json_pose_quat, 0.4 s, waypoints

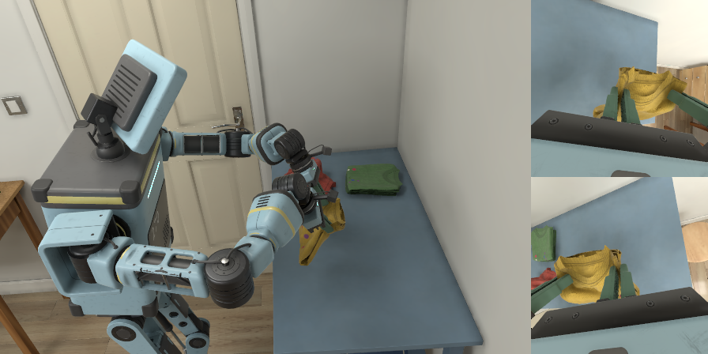R 569 -44 289, 47 19 -86, 2 -98 -20, 6. L 573 79 288, 43 -29 -86, -20 -96 22, 8. Base. Camera 468 -1009 1157, -5 82 -57, 99 -2 -11
{"right": {"position": [0.569, -0.044, 0.289], "rotation": [0.101, -0.964, 0.014, -0.244], "gripper": 0.006}, "left": {"position": [0.573, 0.079, 0.288], "rotation": [0.131, 0.961, -0.073, 0.234], "gripper": 0.008}, "base": [0.000, 0.000, 0.000]}

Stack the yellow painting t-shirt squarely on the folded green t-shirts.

{"right": {"position": [0.574, 0.044, 0.291], "rotation": [0.089, -0.946, 0.044, -0.308], "gripper": 0.007}, "left": {"position": [0.590, 0.167, 0.289], "rotation": [0.143, 0.939, -0.117, 0.291], "gripper": 0.007}, "base": [0.001, 0.001, 0.000]}
